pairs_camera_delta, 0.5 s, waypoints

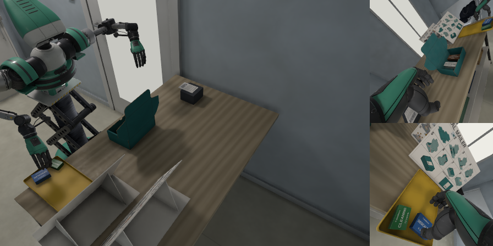R -689 186 1288, -12 82 56, 75 44 -49, 68, tips 15 5 124, 21 89 126, 4 89 126, -12 89 121, -27 88 110. L -295 -368 1626, 7 83 56, -31 -52 80, 50, tips 14 -15 124, 21 -79 125, 4 -80 125, -13 -80 122, -27 -82 109. Base. Camera 1931, -1 -73 -69

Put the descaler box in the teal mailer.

R: position x=-22 y=+34 z=+7 rotation rx=+0.1 ry=+4.0 rz=+3.8 grip=+1 thumb thumb_x=+0 thumb_y=+0 thumb_z=+0 index index_x=+0 index_y=-1 index_z=+0 ring ring_x=+0 ring_y=+0 ring_z=+0 little little_x=-1 little_y=+4 little_z=-1 | L: position x=+0 y=+0 z=+0 grip=+1 thumb thumb_x=+0 thumb_y=+0 thumb_z=+0 index index_x=+0 index_y=+0 index_z=+0 middle middle_x=+0 middle_y=+0 middle_z=+0 ring ring_x=+0 ring_y=+0 ring_z=+0 little little_x=+0 little_y=+0 little_z=+0 | base forward=+0 left=+0 turn_left=+0.0
